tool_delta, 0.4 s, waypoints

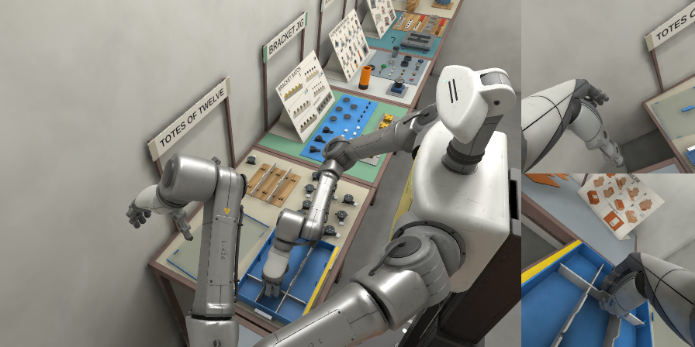R 18 1096 585, -5 100 -5, -46 -7 -89, 15, tips 16 35 134, 25 67 136, 7 66 135, -10 43 69. L -229 643 501, 0 100 0, 91 0 -41, 104, tips 9 10 133, 25 -112 135, 6 -113 135, -11 -113 131. Base. Camera 1133, -2 70 71, 100 3 0

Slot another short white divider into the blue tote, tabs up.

R500500497500500500499t500500500i500499500m500500500r500500502 L500500500500500500500 B500500500
